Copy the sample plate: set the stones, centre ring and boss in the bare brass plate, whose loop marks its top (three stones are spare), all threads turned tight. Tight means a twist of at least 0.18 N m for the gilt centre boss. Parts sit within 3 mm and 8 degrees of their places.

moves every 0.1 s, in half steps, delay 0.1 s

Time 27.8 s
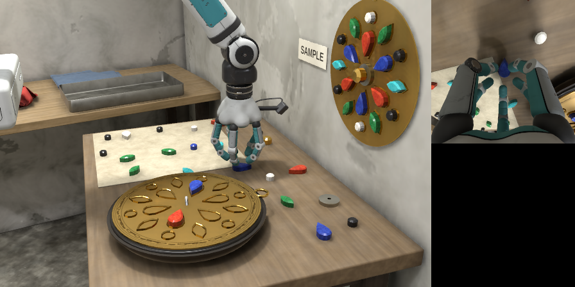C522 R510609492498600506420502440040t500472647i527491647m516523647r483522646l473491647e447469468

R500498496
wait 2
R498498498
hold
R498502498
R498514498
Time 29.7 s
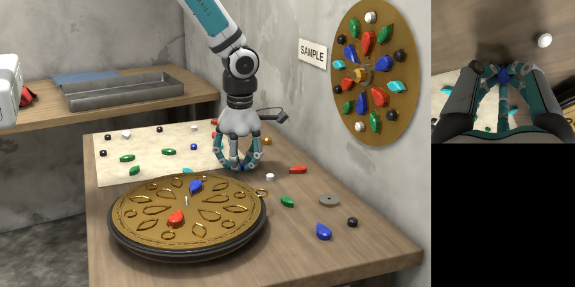C522 R510614492498600506419502441029t500478647i522493647m512516647r486520647l481494647e449473468

R485458476500496500500l509503495
R471450453500494500500i490502496m495493496l508503496
R452450429500492500500
R440456413500490500500r506492496
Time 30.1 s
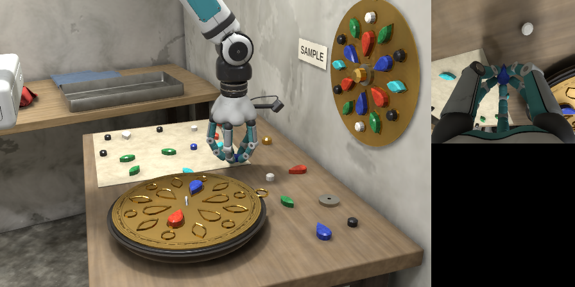C522 R505604485498600505422502438027t500479647i521494647m511516646r486519647l482494646e444465465

R434464402500488500500
R434472400498488500500
R432478400498488500500
R432482400498488500500
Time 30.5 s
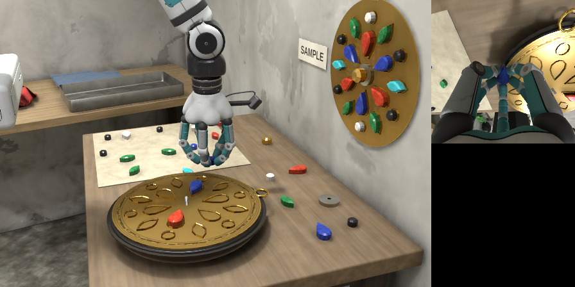C522 R491597463499600505427503431027t500479647i521494647m511516646r486519647l482494646e434453454

R430486400498490502500
R432492400498490502500
R434500402498488500500i490501495m495494496l507503496
R440510415498488500500
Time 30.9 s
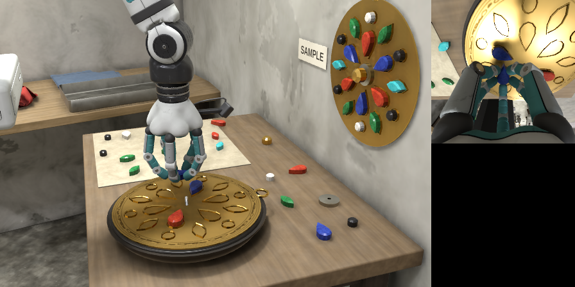C522 R478595444498600505432502426027t500479647i521494647m511516646r486519647l482494646e426445443

R454522433498490500500
R469528453498494500500
R485524476500496502500
R494516492t500507497m495494497r507492496l506504497
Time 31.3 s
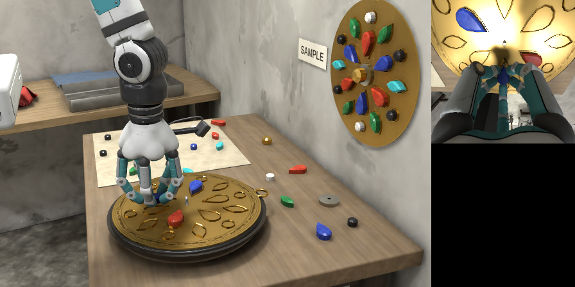C522 R467600428498600504438502421027t500479647i521494647m511516646r486519647l482494646e424445435

R498508498498498500500
hold
hold
hold
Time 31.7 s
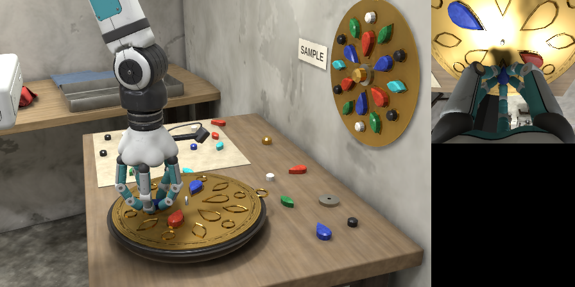C522 R467602427498600504439502420027t500479647i521494647m511516647r486519647l482494646e426447434

R498498500
hold
R498498502
hold
hold
Ri489500495m494494496
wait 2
R498500500500498502500
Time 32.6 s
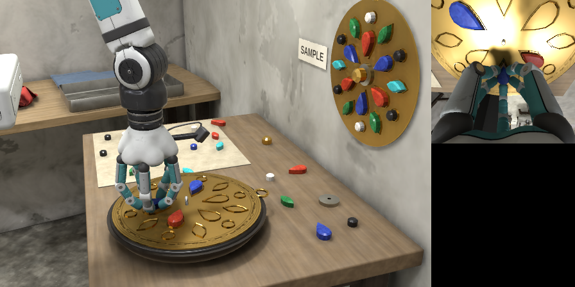C522 R467601428498600504439502420027t500479647i521494647m511516647r486519647l482494646e426447435

R500502500498498506500
R500504500498498504500
R500506500t500506498i491500497m495495497r506493496l505503498
Rt500502499i496500499m498498499r502497499l502501499
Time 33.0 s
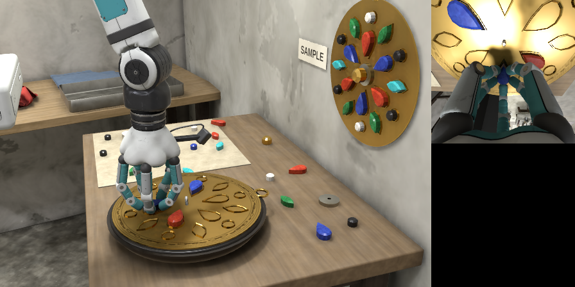C522 R467602428495600503440499420027t500479647i521494647m511516647r486519647l481494646e427448435

R498502498t500500499i501500500m500501500r500501500l500500499
Rt500499500l499500500
Rm501501500r500501500
R498502500t500499500i502499500r499501500l499500500
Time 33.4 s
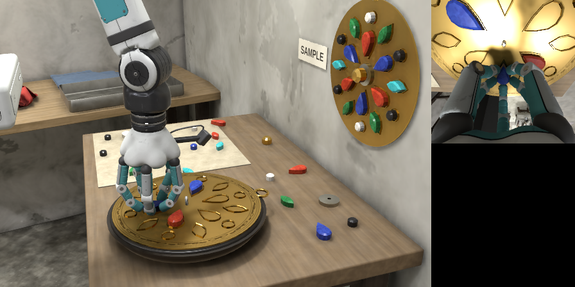C522 R467603428495600503441499420029t500478647i521494647m512517647r486520647l481494647e428448435

Rt500498500i503499501m502502500r498502500l498500500
Rt500494499i507497500m504506499r497504499l493498499
Ri508496501m504505500r498503500l494498500
Rt500497500i508496501r499501500
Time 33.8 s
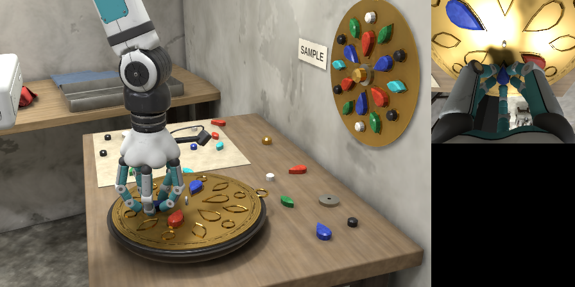C522 R467603428495600503441499420035t500475647i522494646m514519647r484523647l478493646e428448435

Ri502499500r500499499
R498492498i499500500r501499499
R498480500i498501500
R502468514
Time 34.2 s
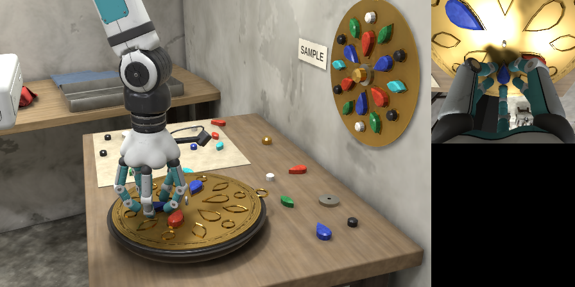C522 R467603428495600503441499420040t500472647i528491647m516522647r483523646l474492647e428448435

R507458534498498500500
R513462562498496502500
R520472592500496502500
R525482611500496500500
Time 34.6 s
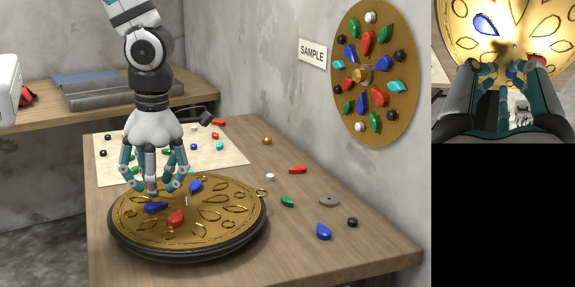C522 R469595435495600501442498419040t500472647i527491647m516522647r484523646l474492647e422444440

R525490617500496500500
R525496617500496502500
R527498617502494500500
R525502617502494500500
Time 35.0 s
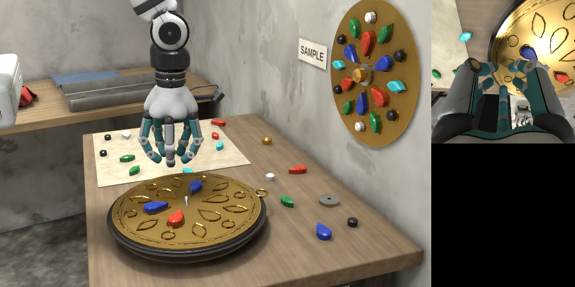C522 R474592458494600500444497417040t500472647i527491647m516522647r484523646l474492647e423444453

R525504617502496500500
R527506617502496500500
R527506615502496502500
R525508615500496502500
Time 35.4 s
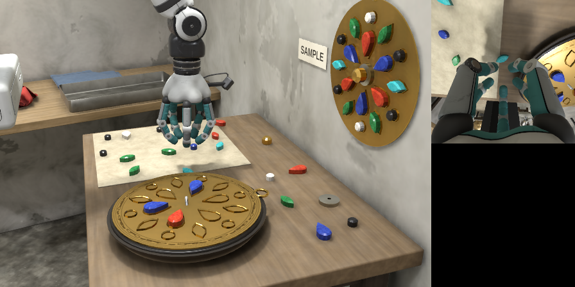C522 R481593488494600499448496415040t500472647i527491647m516522647r484523646l474492647e427449465

R525510615500496500500
R527512615502496500500
R527512613502494500500
R525514613
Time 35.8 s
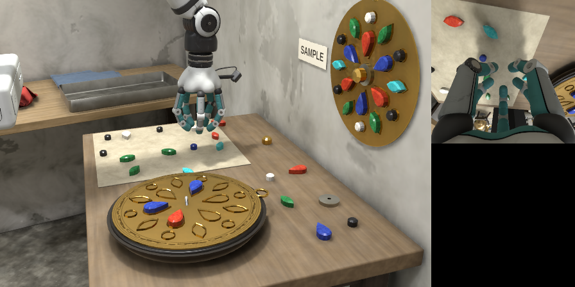C522 R486596514493600498451495413040t500472647i527491647m516522647r484523646l474492647e432458479

R525514613502496500500
R525516613502494500500
R525518613
R526520611500496500500
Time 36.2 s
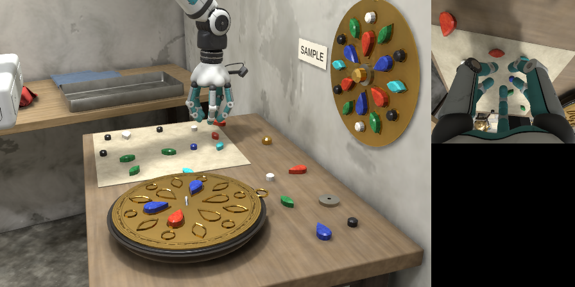C522 R492599540492600498454495411040t500472647i527491647m516522647r484523646l474492647e435472492

R526522607500494500500
R520522590502496500500
R516522570502496500500
R511518546
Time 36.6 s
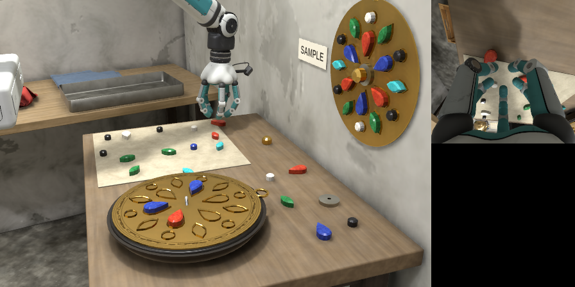C522 R497605564492600497457494410040t500472647i527491647m516522647r484523646l474492647e438492504

R506516522
R502508508
hold
hold
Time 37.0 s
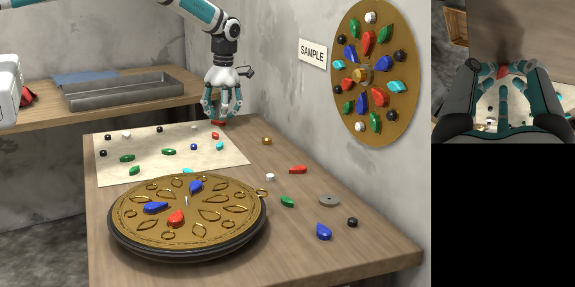C522 R499609571492600497458494409040t500472647i527491647m516522647r484523646l474492647e439503507

hold
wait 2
R500496496
hold
hold
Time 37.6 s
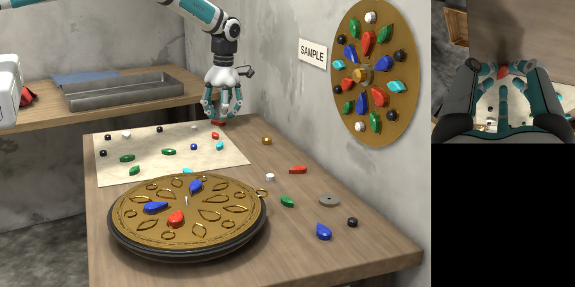C522 R499608571492600497458494409040t500472647i527491647m516522647r484523646l474492647e439503507

R500500498
R500510496500498500500
R498522496500496502500
R498524496
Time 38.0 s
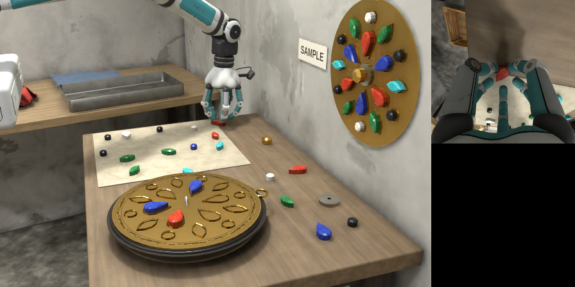C522 R499610571491600497459494409040t500472647i527491647m516522647r484523646l474492647e439504507

R500516498t500502500i498500500m499498500r500499501l502500500
R498508498t500506500i495501500m497496500r502496501l505501500
Rm497496500r502496500
Rt500506500i495502500m496496500r503495500l505502500
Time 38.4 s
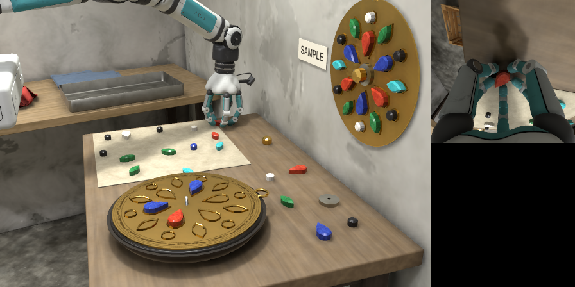C522 R499614571491600497460494409035t500475647i524492647m515520647r484522647l476492647e439508507

Rt500506500i495502500m496495500r504495500l505502500
Rt500505500i497501500m497495500r501499500l501500500
Rt500506499i500500499m497495499l500500499
Rt500503498i494502497m497496497r504494497l506502497
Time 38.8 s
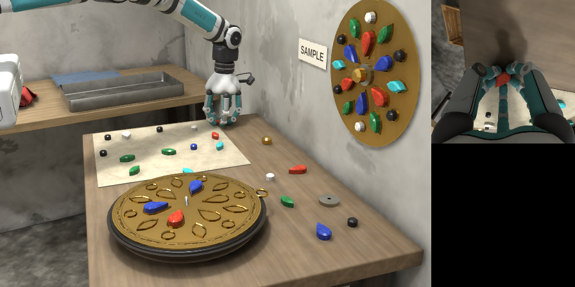C522 R499614571491600497460494409026t500481647i522493648m512517648r486520648l478493648e439508507

R498488496t500506497i490504495m495492495r507489495l511504495
R498474492502498500500
R493462472502486498500i491503496r505491496l509504496
R485458444504470500500t500505497
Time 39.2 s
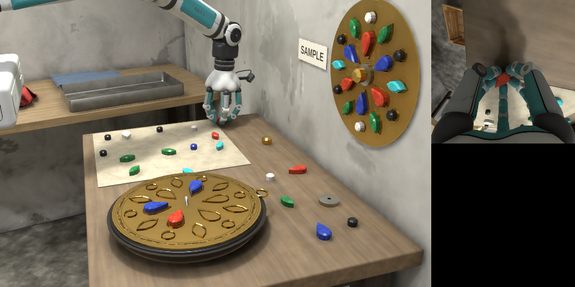C522 R499611570491600498462494408024t500481647i521493647m511516647r487518647l480492647e439505507

R480462418504456500500
R476470399504446500500
R473474387506438500500l508505496
R471478377506434500500
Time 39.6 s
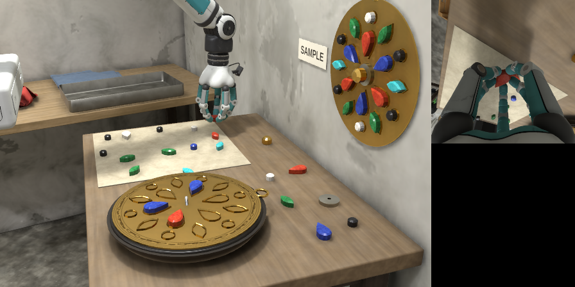C522 R495604551492600498497498400024t500481646i521493647m511516647r487518647l480492647e438483499

R469482373504434500500
R469484373504432500500
R471486373504432500500
R469488371504432500500
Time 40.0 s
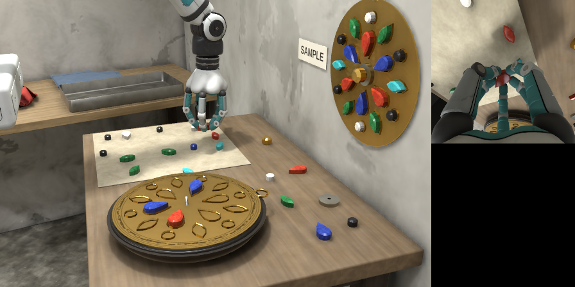C522 R489600523494600499548502412024t500481646i521493647m511516647r487518647l480493647e434465486

R469490371504432500500
R469490373504432500500l507506496
R471492373504432498500
R471494373502432498500
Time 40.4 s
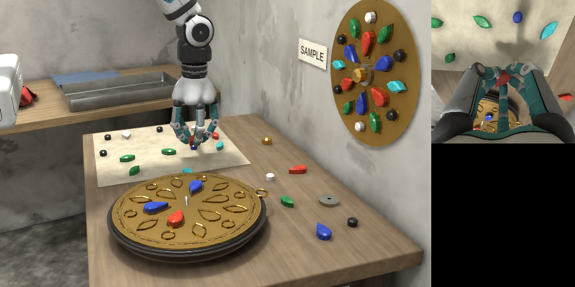C522 R482598495495600501585505448024t500481646i521493647m511516647r487519647l480493647e431454471

R469496373502432498500
R469498371502432498500m496492495r504490495
R471500373502432498500
R473504379502432498500
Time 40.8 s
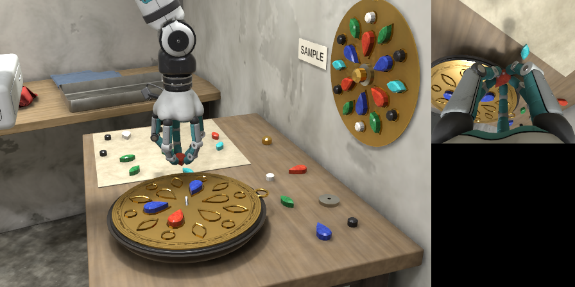C522 R476598466496600501600504498024t500481646i521493647m511516647r487519647l480493647e428448457

R476508397502438500500
R482512420500448500500
R487514446498462498500
R493514470498476498500
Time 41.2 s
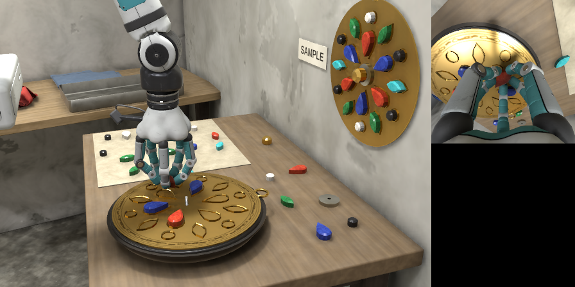C522 R472600446497600502592502540024t500481646i521493647m511516646r488518647l480493647e427446446

R496508488500488500500
R500502496500496500500
hold
Rm496492496r503490495
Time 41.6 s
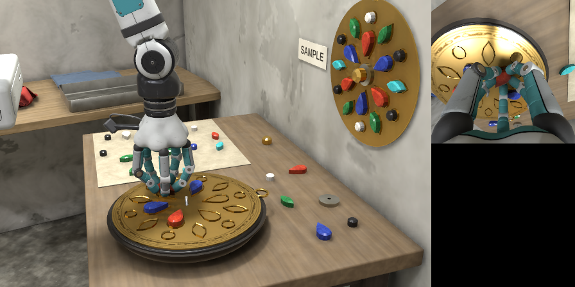C522 R471602443497600502588502548024t500481646i521493647m511516646r488518647l480493647e428447444

R498498500
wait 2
R498500500
hold
R498498500
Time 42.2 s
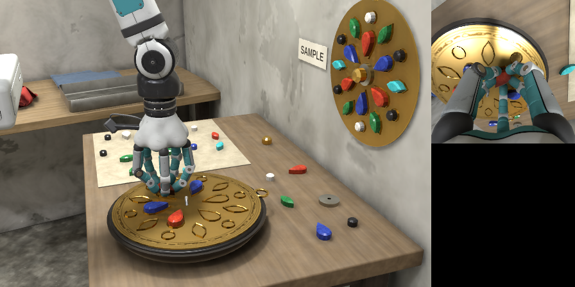C522 R471602443497600501588502548024t500481646i521493647m511516646r487518647l480493647e429447444

hold
hold
R496500500498500500500
R496502500
R496504500498500498500
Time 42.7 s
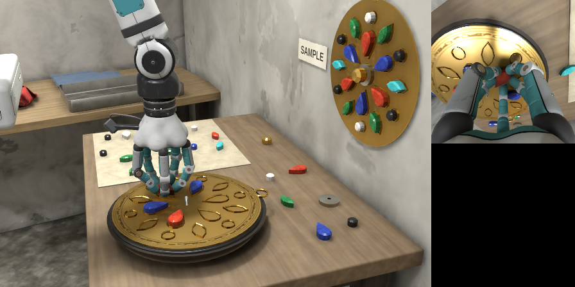C522 R471602443497600500588502548024t500481646i521493647m511516646r487518647l480493647e429447444

R498504500t500504498i494503498m497494497r502492497l505504498
R498504498500500500500t500501499i498501499m499498499r501497499l502501499
R498502498t500499500i501500500m500501500r500501500l499500500
Rr499501500
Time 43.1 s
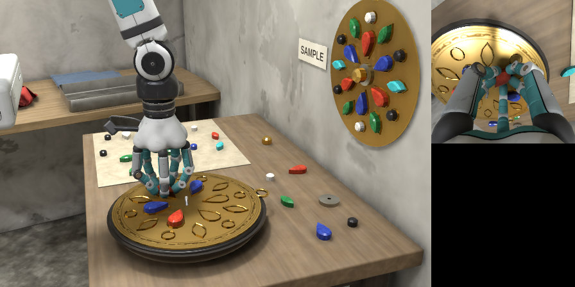C522 R471603443498600500588502548025t500480647i522493647m512516647r488518647l479492647e429448444

Rm501501500l499501500
Rt500499500i501500500r499502501l499501500
Rt500497500i503499500m502502500r497504501l497500500
Rt500492500i506498500m504505500r494507501l493499500
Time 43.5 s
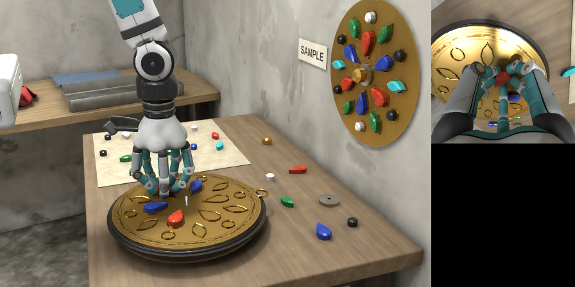C522 R471603443498600500588502548027t500479647i523492647m512517647r487519646l478492647e429448444

Rt500494500i505499499m504505500r494508501l493499499
Ri502500500r494507501l496499500
Rr499500500l500501500
R498488498r502497500l501501500
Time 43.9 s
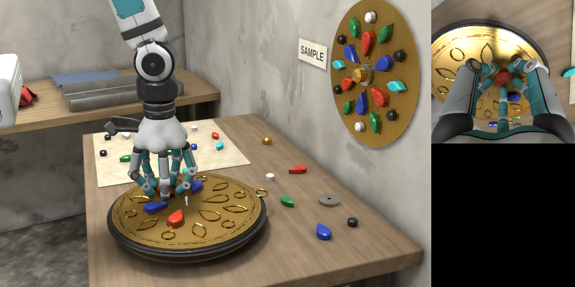C522 R471603443498600500588502548042t500472647i527491646m516522647r481526647l472491647e429448444

R500476500
R520466512500496500500l501500500
R545464525500492500500
R575476542500488500500
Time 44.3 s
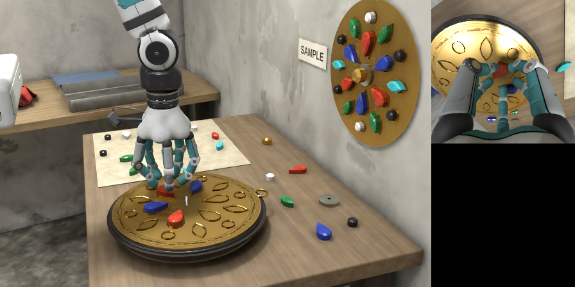C522 R473599445498600500587502549040t500472647i527491647m516522647r483523647l473492647e426446445

R597488556500484498500
R609498562502482498500
R611504563502482498500
R611508561500482498500
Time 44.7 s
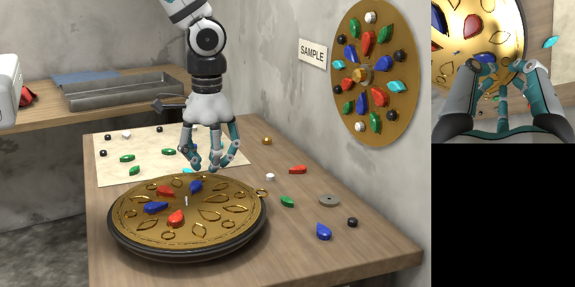C522 R496596458498600500580502560040t500472647i527491647m516522647r484523647l473491647e433451451

R609512560500482498500
R609516560502482498500
R609520560502482498500
R605524558502482498500
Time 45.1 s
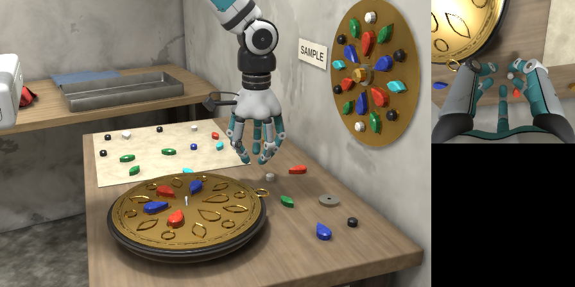C522 R521599472498600499571502570040t500472647i527491647m516522647r484523647l473491647e446465458

R599526556502482496500
R581526546500484496500
R561526533500486496500
R538524519502490498500
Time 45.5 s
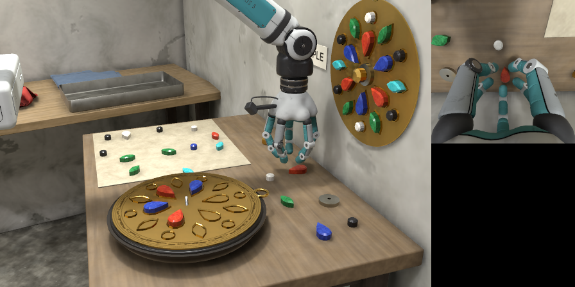C522 R539605483499600499562501578040t500472647i527491647m516523647r484523647l473491647e457486464

R518518508502494498500
R506508502
hold
hold
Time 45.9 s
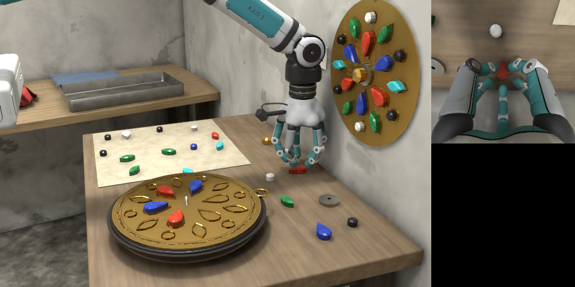C522 R545609487500600500558500581040t500472647i527491647m516523647r484523647l473491647e459494466

hold
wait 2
R500498496
hold
R498498498
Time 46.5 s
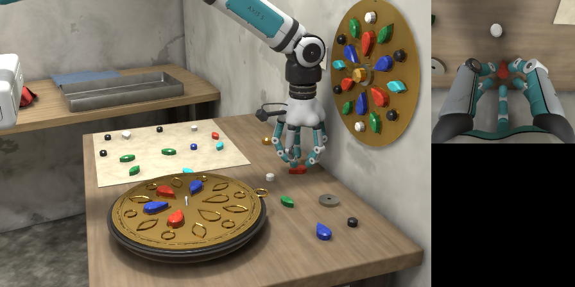C522 R545609486500600500558500581040t500472647i527491647m516523647r484523647l473491647e459494466

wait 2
R498512500
R498524500
R498524498
R498518498t500502500i497501500m499498500r502498500l502500500
